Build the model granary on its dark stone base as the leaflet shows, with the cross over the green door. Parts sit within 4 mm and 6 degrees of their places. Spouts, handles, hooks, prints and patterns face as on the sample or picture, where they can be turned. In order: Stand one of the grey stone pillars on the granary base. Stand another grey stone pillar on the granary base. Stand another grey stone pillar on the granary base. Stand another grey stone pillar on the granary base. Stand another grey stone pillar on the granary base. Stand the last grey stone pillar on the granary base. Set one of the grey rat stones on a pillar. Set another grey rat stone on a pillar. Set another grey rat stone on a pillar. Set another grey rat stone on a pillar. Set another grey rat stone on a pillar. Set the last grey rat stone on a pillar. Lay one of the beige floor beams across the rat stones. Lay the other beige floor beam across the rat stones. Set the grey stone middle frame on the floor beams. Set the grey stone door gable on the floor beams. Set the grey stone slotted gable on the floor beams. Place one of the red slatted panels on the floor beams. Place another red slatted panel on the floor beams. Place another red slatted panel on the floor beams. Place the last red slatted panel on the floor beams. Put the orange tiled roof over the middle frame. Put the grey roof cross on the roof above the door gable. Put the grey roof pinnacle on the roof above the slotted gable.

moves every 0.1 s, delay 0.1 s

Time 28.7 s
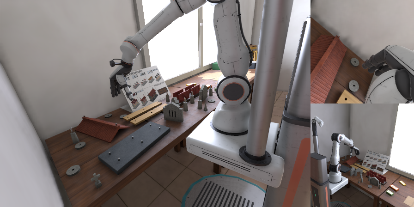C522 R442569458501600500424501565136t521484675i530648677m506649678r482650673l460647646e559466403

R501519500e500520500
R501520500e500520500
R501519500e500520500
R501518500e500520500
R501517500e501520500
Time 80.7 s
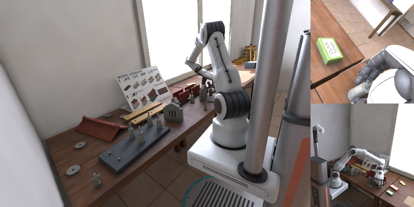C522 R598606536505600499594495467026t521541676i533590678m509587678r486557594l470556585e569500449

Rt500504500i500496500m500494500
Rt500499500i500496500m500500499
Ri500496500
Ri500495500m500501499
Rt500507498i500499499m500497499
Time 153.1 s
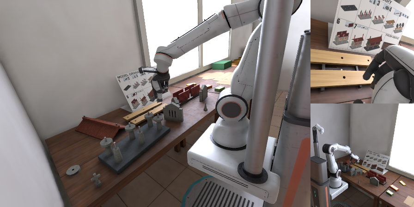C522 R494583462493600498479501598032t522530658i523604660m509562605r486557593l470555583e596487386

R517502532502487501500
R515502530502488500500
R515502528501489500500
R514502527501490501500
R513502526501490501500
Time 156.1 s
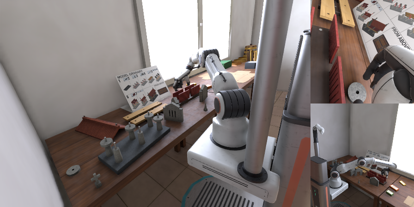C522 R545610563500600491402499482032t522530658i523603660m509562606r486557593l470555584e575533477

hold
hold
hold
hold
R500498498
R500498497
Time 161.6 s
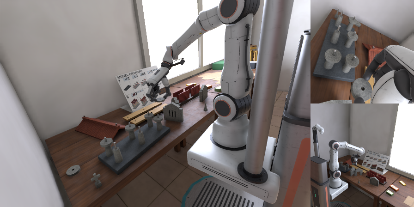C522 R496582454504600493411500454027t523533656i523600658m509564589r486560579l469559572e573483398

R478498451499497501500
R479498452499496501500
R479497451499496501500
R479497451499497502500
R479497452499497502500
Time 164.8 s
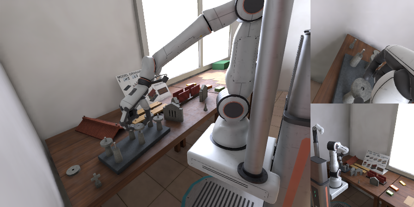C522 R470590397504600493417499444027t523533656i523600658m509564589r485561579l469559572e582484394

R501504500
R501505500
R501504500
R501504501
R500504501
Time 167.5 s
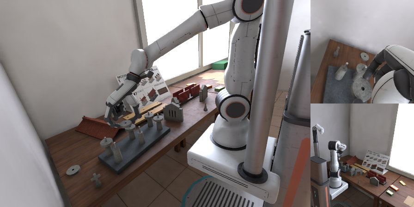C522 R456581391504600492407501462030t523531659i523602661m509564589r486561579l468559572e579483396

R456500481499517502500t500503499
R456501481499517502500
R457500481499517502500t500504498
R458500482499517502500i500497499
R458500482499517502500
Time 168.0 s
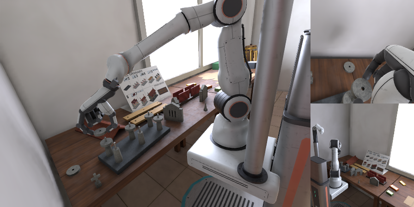C522 R431581381502599489400501494029t523532658i523602660m509564589r486560579l468559572e562484397

R458501482499517502500t501503499i500496499
R458505482499517502500
R459511483499517502500
R463522485500517502500
R470532488500517502500
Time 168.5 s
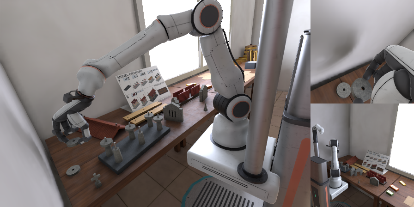C522 R407585371497599487403501526029t523532658i523601660m509564589r486560579l468559572e542489393

R480541492500514502500
R490545496500509502500
R497541499i501495499
R501532501500501501500
R502519501
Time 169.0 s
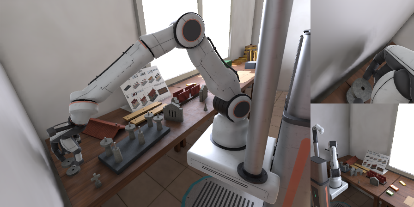C522 R399606368494599488410500543029t523532658i523601660m509564589r486560579l468559572e527497387

R502506501
Rt500503499
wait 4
Rt500503499r501500500
hold
hold
Rt500506498m500498515r500497513l501496512
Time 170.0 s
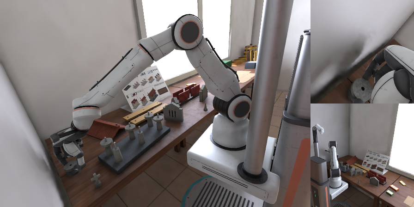C522 R399610368493599488410499543030t523531658i523600660m509564589r486560579l468559572e525498386

Rt501513496i501490497m500498511r499497510l502497509
Rt502520493i503483493m500500504r499500503l502499503
Ri503482493m500500496r499500496
R501495501m500500496r500501496l501501497
R502488501m500500496r500501496l501501497
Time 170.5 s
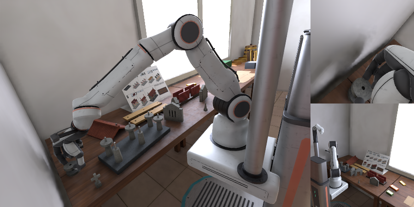C522 R399610368493599488410499543026t523534656i523600660m509562597r486558586l470557579e525498386

R507479501500499500500m500500496r500501496l500501497
R518473501501496500500m500500496r500501496l500501497
R530470503502494500500m500501496r500501497l500501497
R539472504502492499500
R544476504502490499500m500502498r499502498l500501498
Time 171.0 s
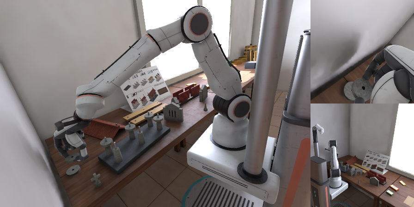C522 R406599369493599489408498538026t522534656i523600660m509562591r486559581l469558574e535492389

R546478504501489499500
R546478504501489498500
R546478504502490498500
R545479504502490498500
R545481504502490498500
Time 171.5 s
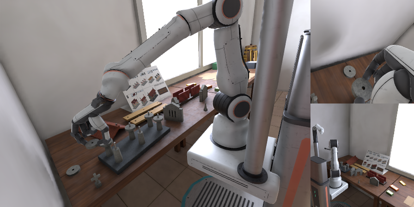C522 R430586370495600492402497520027t522534656i523600660m509564589r485561579l469560572e561484395

R539487504501492498500
R528498502
R516506501500498498500
R507505501
hold
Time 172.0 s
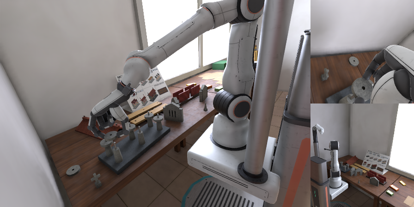C522 R448582372497600493400498508027t522534656i523600660m509564589r485561579l469560572e579483398

hold
Rt503517496
R501501500
R502503500500500501500
R502505500500500502500
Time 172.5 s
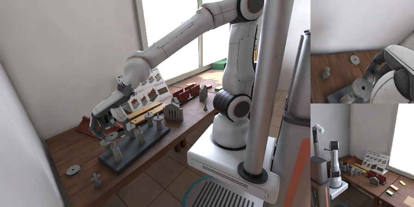C522 R448583372498600493400499508027t523534656i523600660m509564589r485561579l469560572e578483398

R502505500500500502500
R502505500
R502504500500500501500
R502505501500500501500
R501505501
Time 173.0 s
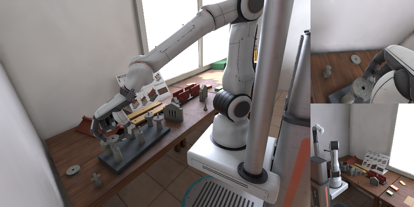C522 R449586371496600494400496508027t523534656i523600660m509564589r485561579l469560572e579483398

R501504501
R501504501
R500504501
R501505501
R501499501
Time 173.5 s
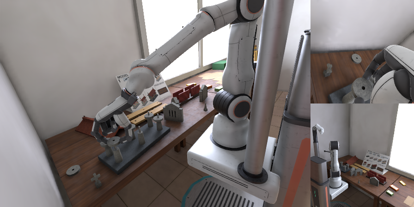C522 R449588371495600493400495508027t523534656i523600659m509564589r485561579l469560572e578483398

hold
hold
hold
hold
hold
R501495501
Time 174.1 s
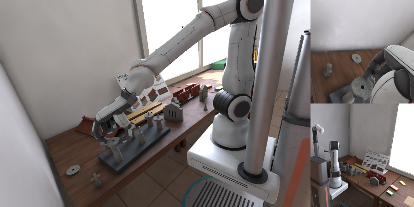C522 R449588372495600494400496508026t523535656i523599659m509564589r485561579l469560572e578483398

R501492501
hold
R501498500
hold
hold
hold
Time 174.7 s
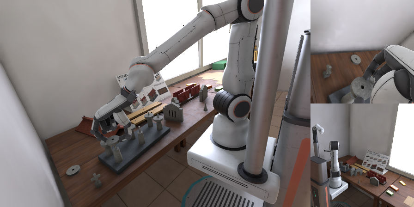C522 R449586371495600494400496508026t523535656i523599659m509564589r485561579l469560572e579483398

R500501503
R500502504
R501504503
R501504501
R501504500
R501504500
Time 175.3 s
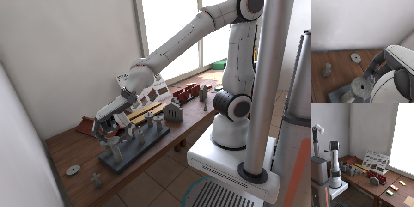C522 R449588372495600493400496508026t523535656i523599659m509564589r485561579l469560572e578483398

R501504501
R501504501
R501504501
R501504501
R501504501
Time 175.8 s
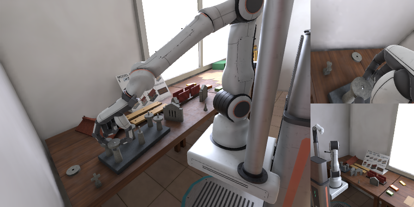C522 R449591372495600494400496508026t523535656i523599659m509564589r485561579l469560572e577483398

R501505501
R501505500
R500504500
R500503501
R501504501
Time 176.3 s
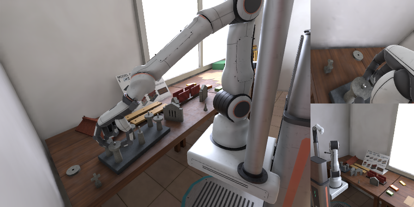C522 R449594372495600493400496508026t523535656i523599659m509564589r485561579l469560572e575483398

R501504501
R501504501
R501502501499500500500
Rt503516496i503483493
hold
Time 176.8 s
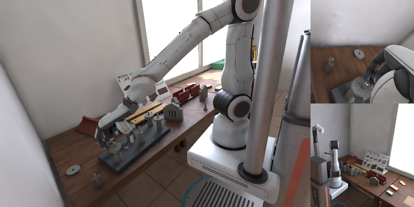C522 R449596372495600493400496508026t523535656i523599659m509564589r485561579l469560572e574483397

hold
R501500500t501508498i501491497
Rt499500500i500500501
R501500501t499500501i499501502
Rt498500502i499501504
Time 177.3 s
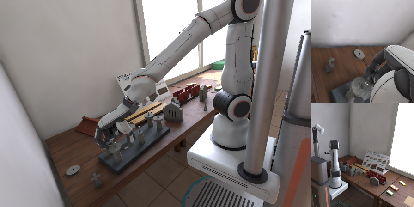C522 R449596372495600493400496508027t523533656i523600659m509564589r485561579l469560572e574483397

Rt500499504i500501505
Rt500499503i500500503
Rt498500502
Rt498500501
R501494500t500500501
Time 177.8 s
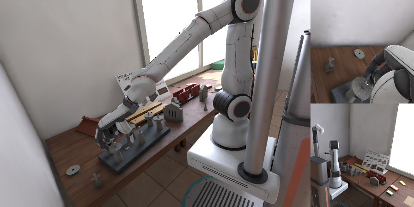C522 R449596372495600493400496508030t522532660i523602665m509564589r485561579l469560572e574483397

R501488500
R501483501r501500500l499500500
R500483501
R500489501t500498501i500501499m500498506r501499502l500499502
Rt499497501i499503499m500499508r500497509l501497507
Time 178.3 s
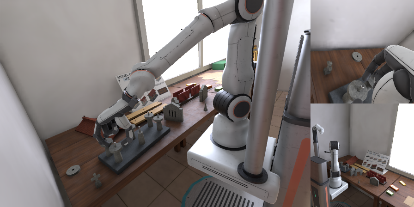C522 R449590372495600493400496508029t522532661i523601665m509564589r486561579l468559572e577483398

Rt500496501m500500508r499498506l503496507
Rm500500508r499499504l502498507
R500497500t501500496i501499496m500499509r500499508l501499507
R497486500500501500500t500503498i500498500m500499506r500499507l500500505
R491476500500502500500t500501497i500500498
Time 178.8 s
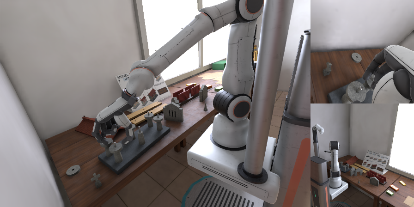C522 R449589372495600493400496508033t522528662i522604663m509562602r486558589l470555582e577483398

R475478498499505500500
R460489496498508499500
R452501495499509499500i500500499
R449508496499509500500
R450512496498509501500
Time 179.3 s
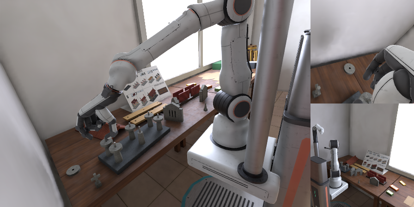C522 R433582371496600492402498519032t522530659i522603660m509562605r486557593l469555585e564484395

R451514496498509501500
R453520496499509502500
R457527497499509502500
R467536498498509502500
R478541499498508502500
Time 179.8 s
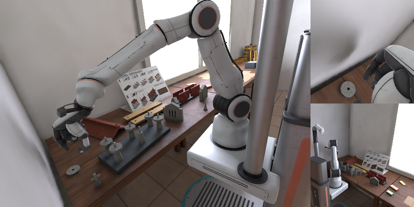C522 R406592368496599490406500535032t522529659i522603660m509562605r486557593l469555585e536491389

R488538499499506502500
R495530500
R500516501500502502500
R501505501500501501500
hold
